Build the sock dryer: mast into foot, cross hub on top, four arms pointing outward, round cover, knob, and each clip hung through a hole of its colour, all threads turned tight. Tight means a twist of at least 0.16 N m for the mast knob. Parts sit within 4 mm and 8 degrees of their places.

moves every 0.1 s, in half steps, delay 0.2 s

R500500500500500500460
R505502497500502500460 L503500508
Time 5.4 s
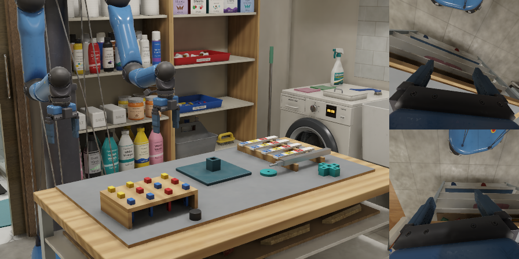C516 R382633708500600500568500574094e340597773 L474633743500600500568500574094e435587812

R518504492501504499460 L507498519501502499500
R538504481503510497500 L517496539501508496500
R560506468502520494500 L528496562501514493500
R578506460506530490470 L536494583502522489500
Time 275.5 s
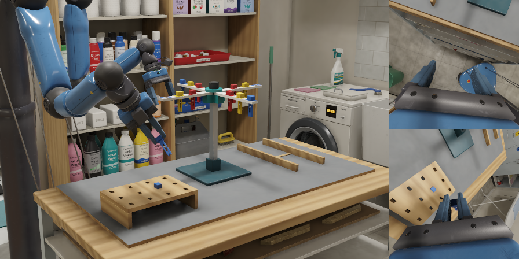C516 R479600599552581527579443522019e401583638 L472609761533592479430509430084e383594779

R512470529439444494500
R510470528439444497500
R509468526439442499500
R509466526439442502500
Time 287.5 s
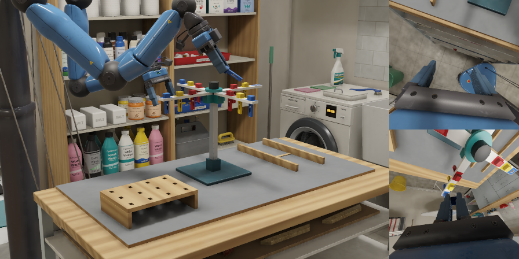C516 R528560653554584493535486593015e438566664 L472609761533592479430509430084e383594779

R542486556554562502500
R539488556551562505500
R537490557550562507500
R539494561549562511500
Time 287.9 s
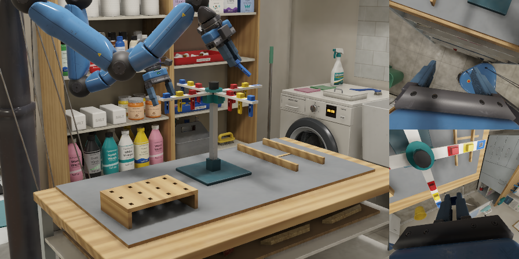C516 R536557664553585500567458561015e445558668 L472609761533592479430509430084e383594779

R538498563549564514500
R536500564548564516500
R535504566548562518500
R535508569545564521500
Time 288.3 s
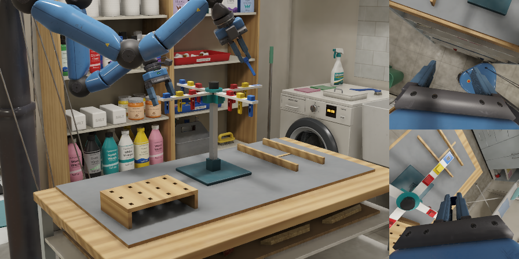C516 R546556679548587510588452498015e451549673 L472609761533592479430509430084e383594779

R533514569543564524500
R528520565538560523500
R523524555534554522500
R515524537525538517500
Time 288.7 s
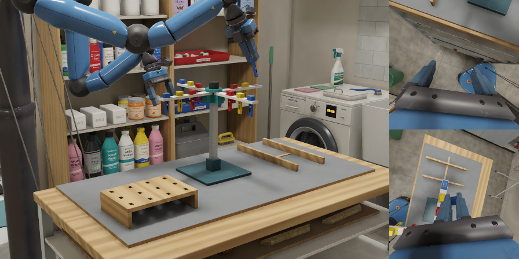C516 R554558693540590519579477444015e457536678 L472609761533592479430509430084e383594779

R508520518516524509500
R503512505507512504500
hold
R499498499
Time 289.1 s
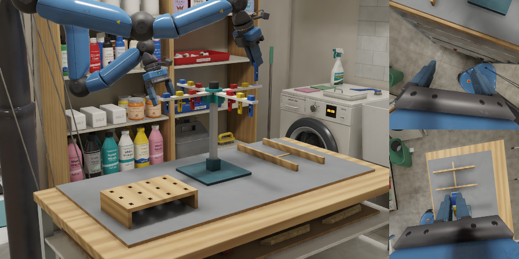C516 R558563702535590525560499420015e460528680 L472609762533592479430509430084e383594779

hold
hold
hold
hold
R500504500500502500500
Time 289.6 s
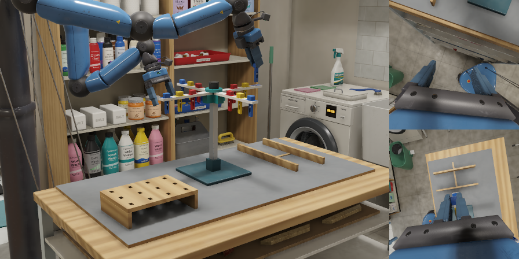C516 R558563702535590525559500419015e460528680 L472609761533592479430509430084e383594779

R500508500
R500510500500502500500
R500512500
R500516500
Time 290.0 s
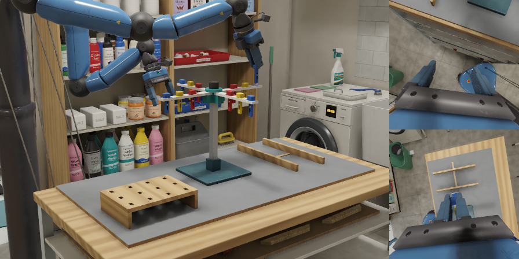C516 R558565702535590525558500418015e459529680 L472609761533592479430509430084e383594779

R500516500
hold
hold
hold
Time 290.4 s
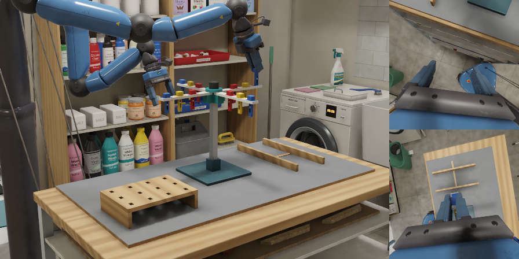C516 R558568702535590525557500418015e459530680 L472609761533592479430509430084e383594779

R500510500
R500522500
R499536499
R499544499
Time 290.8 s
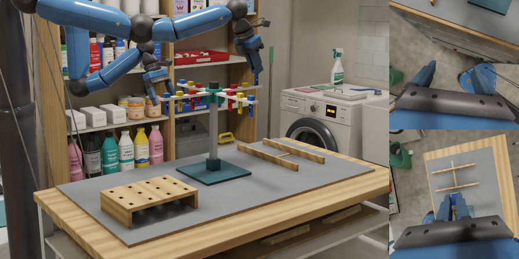C516 R558569702535590525557500418015e459530680 L472609761533592479430509430084e384594779

R499538499
R499524499500500500527
R500512500
hold
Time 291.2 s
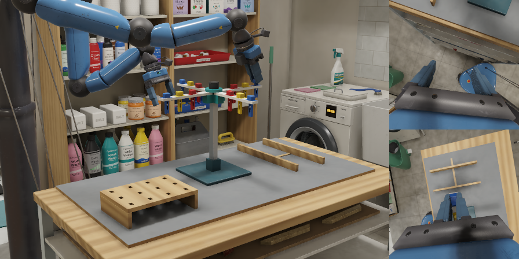C516 R558578702535590525558500418015e458533680 L472609761533592479430509430084e383594779

R499500501
hold
hold
hold
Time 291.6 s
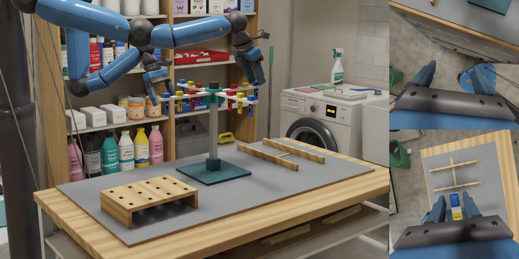C516 R558579702535590525558500418042e458533680 L472609761533592479430509430084e383594779

hold
R499486499
R498474496
R493466483499494501500
R488464465499486501500
R481460440497478500500
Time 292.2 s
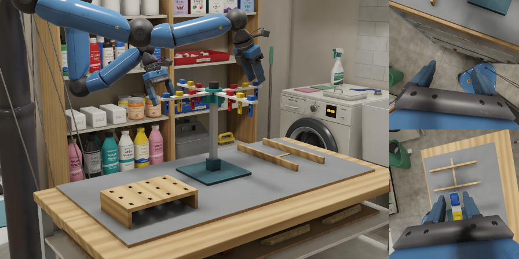C516 R557577702535590525558500418042e458533680 L472609761533592479430509430084e383594779

R472462419495472503500
R472466411496468504500
R473466412496464504500
R472464414496464504500
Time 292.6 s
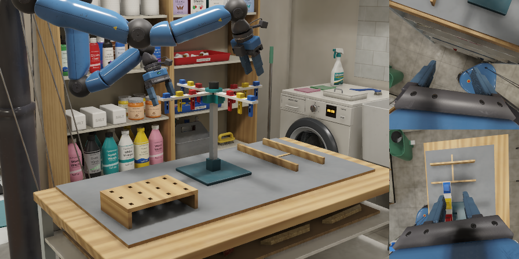C516 R553568690530592527569499428042e458533673 L472609762533592479430509430084e383594779

R472462414496466504500
R474466418496472504500
R477470426497480503500
R482480444497488500500
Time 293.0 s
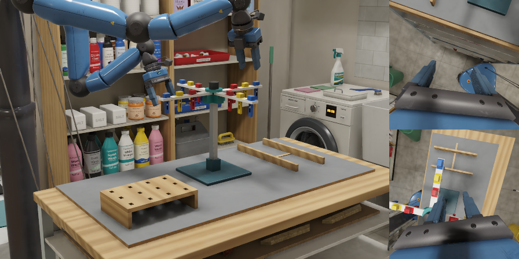C516 R548561673520593531584499446042e460527662 L472609761533592479430509430084e383594779

R489486464497494500500
R495494485499498501500
hold
hold
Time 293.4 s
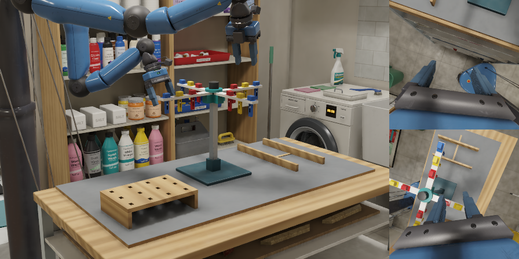C516 R544556658515594531591500458042e460523655 L472609761533592479430509430084e383594779

hold
hold
hold
hold
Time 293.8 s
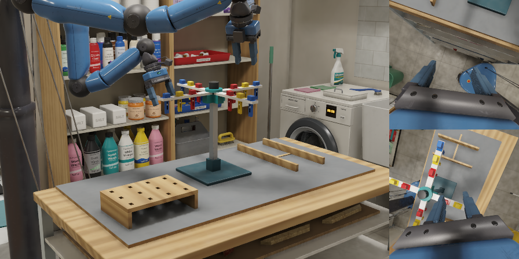C516 R544555658514594531591500459042e460522654 L472609762533592479430509430084e383594779

hold
hold
hold
hold
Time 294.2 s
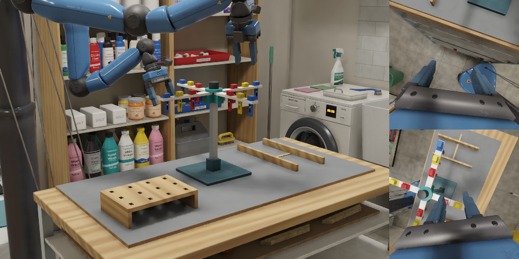C516 R544555657514594531591500458042e460522655 L472609761533592479430509430084e383594779

hold
hold
hold
hold
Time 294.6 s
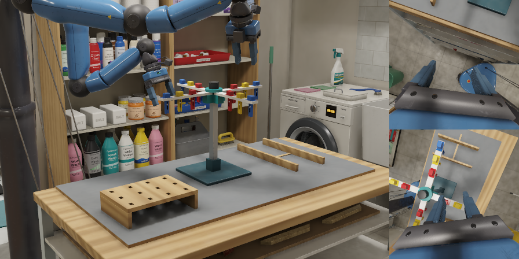C516 R544555658514594531591500458042e460522655 L472609761533592479430509430084e383594779

done
